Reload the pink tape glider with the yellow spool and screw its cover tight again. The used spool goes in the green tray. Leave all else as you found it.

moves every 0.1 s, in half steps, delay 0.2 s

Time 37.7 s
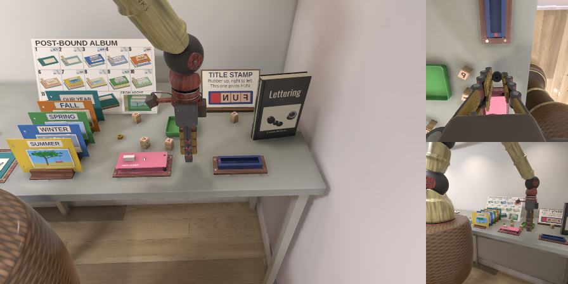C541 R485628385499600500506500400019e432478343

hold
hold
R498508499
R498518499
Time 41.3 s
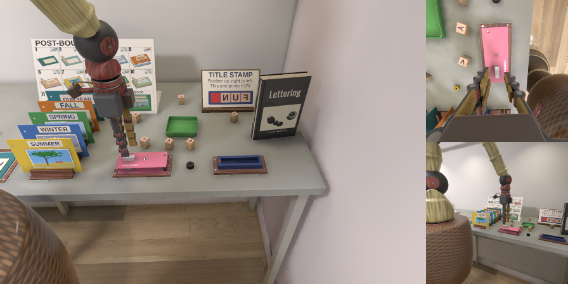C541 R443621384500600500505500400030e407465336

hold
hold
R501498498
hold
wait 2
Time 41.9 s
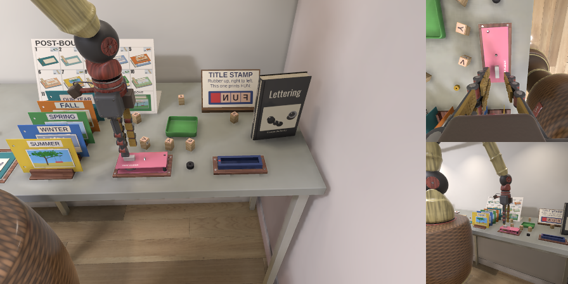C541 R444621384500600500505500400030e407466336

R498506499500500500494
R498518499500498500500
R499526497
R499526497
R499524497
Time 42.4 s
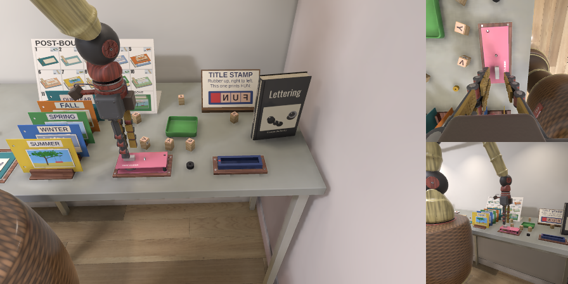C541 R443624384500600500505500400030e409467339

R499518497
R498508499
hold
R499498497
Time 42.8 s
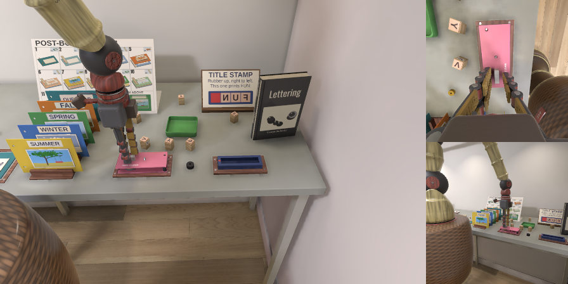C541 R444629384500600500506500400024e410470341

R499498497500500500476
hold
hold
hold
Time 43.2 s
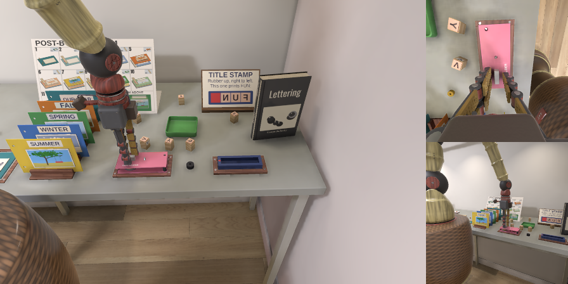C541 R443629384500600500506500400023e411470341

hold
hold
hold
hold
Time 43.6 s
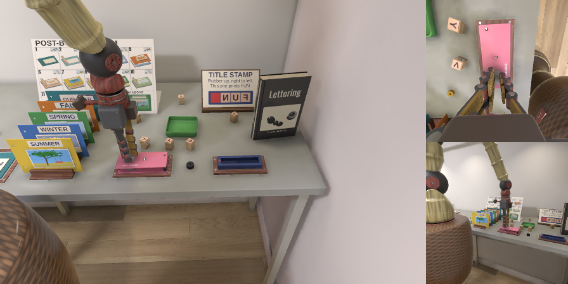C541 R443629384500600500506500400009e411470341

hold
hold
R501486498
R501474498
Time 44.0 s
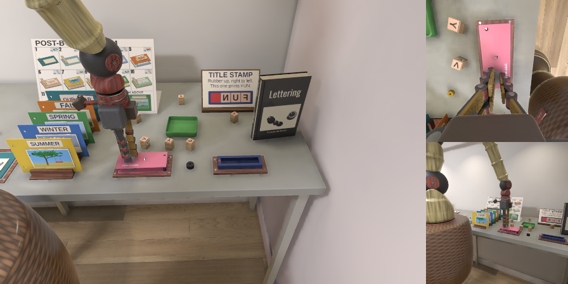C541 R443629384500600500506500400009e411470341

R504456500
R513448505
R545460517
R578482528500498500500
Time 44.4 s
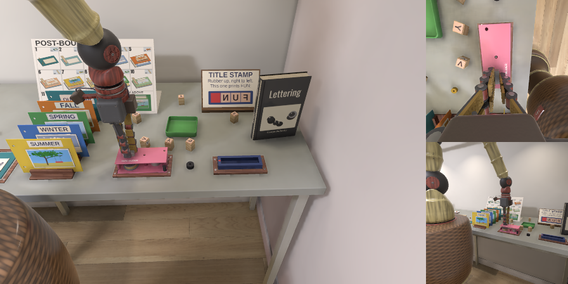C541 R445622385500600500506500400009e408466337

R598496537
R601500536500498500500
R599496535
R596494533
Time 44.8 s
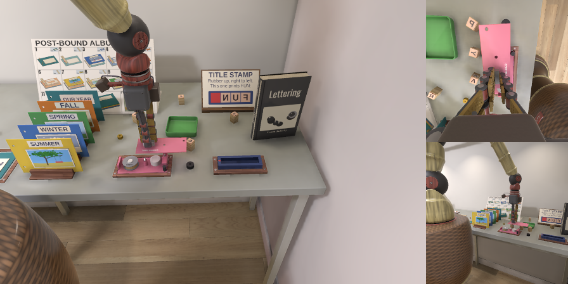C541 R463620392499600500507500400009e417470342

R596494533502498496500
R595496535
R597500536
R592506536499498497500
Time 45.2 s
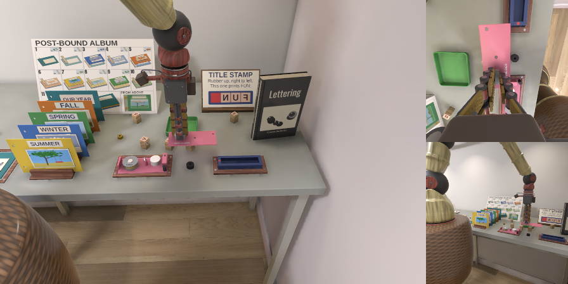C541 R483620399499600500508500400009e429477347

R575526529
R554542522501498498500
R530544512
R512530504
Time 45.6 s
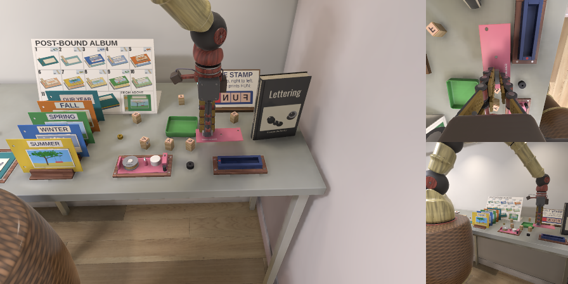C541 R500625405499600499509499400009e440487353

R500514500
hold
R496496498
hold
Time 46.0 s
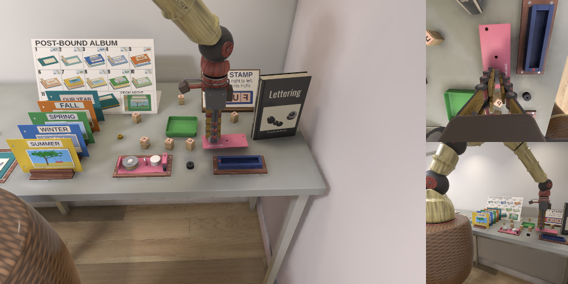C541 R502630406500600500509500400009e442490355

R498498499
R498506499
R496516498
R496522498
R498522499501500498515
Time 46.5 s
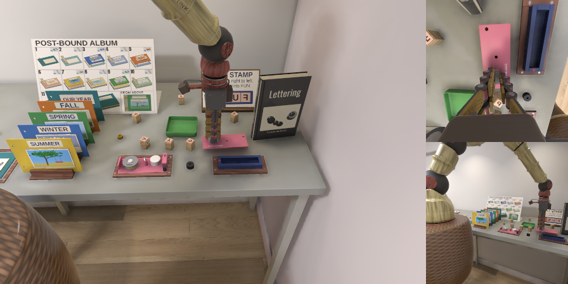C541 R502631406500600500509500400009e442490355

R498512499
R496502498
R496494498500500500500
hold
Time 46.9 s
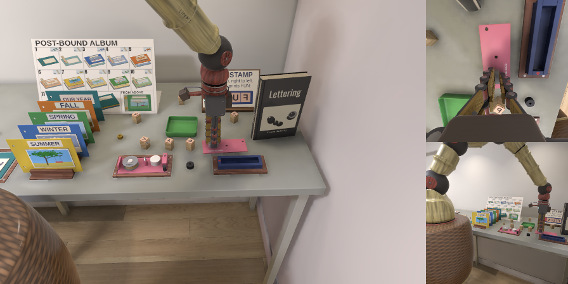C541 R502636406500600500509500400009e444493356

hold
hold
hold
hold
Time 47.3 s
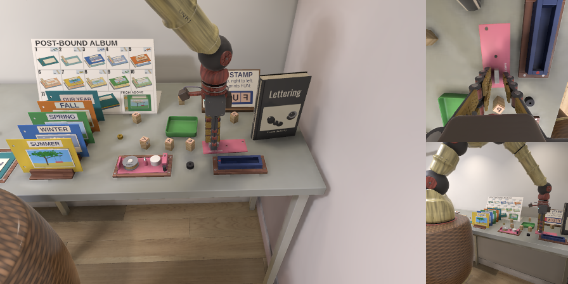C541 R502635406500600500509500400024e444493356

hold
hold
R496496500
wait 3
R498480499
R496462498500500500536
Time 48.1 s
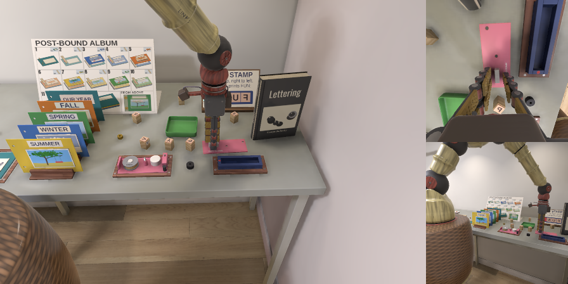C541 R502635406500600500509500400024e444493356

R491432495
R478420490
R450432480
R414464465500502500500
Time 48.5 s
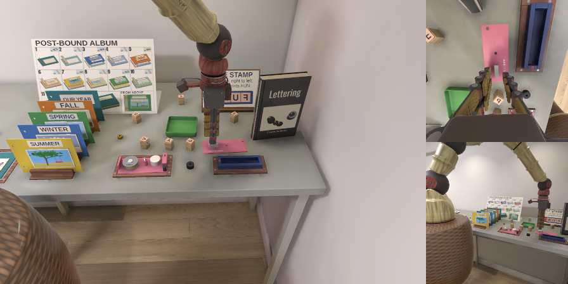C541 R500624405500600500509500400024e439486353

R393488459
R388494458499502502500
R388498458499502502500
R391498458499504502500
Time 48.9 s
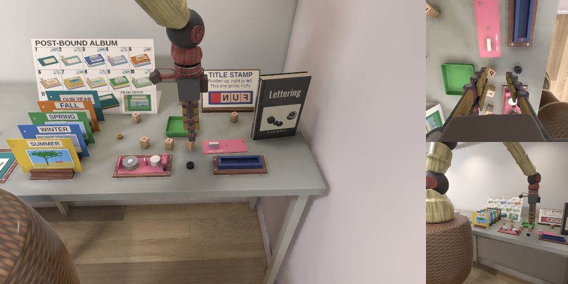C541 R480620398501600500508500400048e426475346

R391498458
R391498458499502502500
R396502460499502502500
R408508464
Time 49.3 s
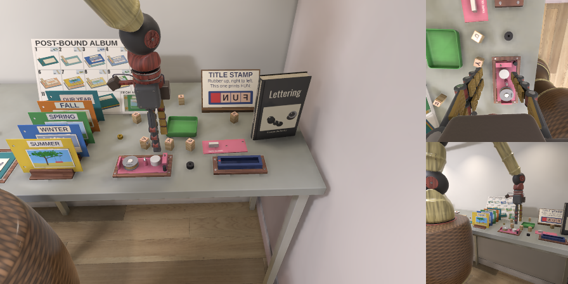C541 R458620390501600500506500400060e414468340

R436516475499502502500
R465522486
R487514495
hold
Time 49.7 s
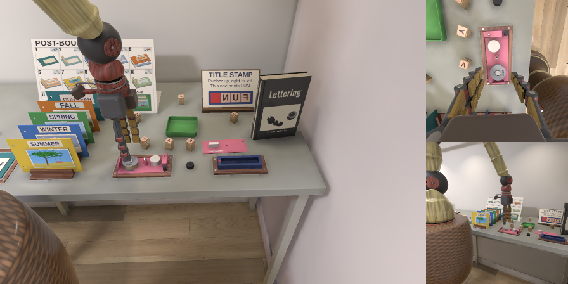C541 R444622384501600500505500400060e408466337

R501496498
hold
hold
hold
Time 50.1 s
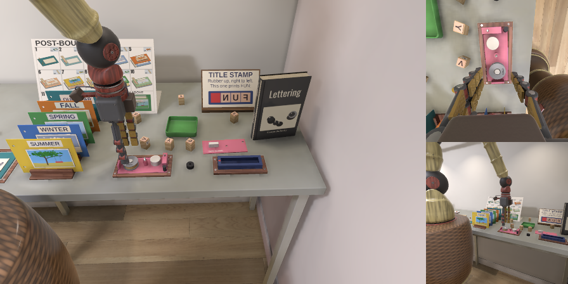C541 R443624384500600500505500400060e408467338

hold
R501500498
hold
R501498498
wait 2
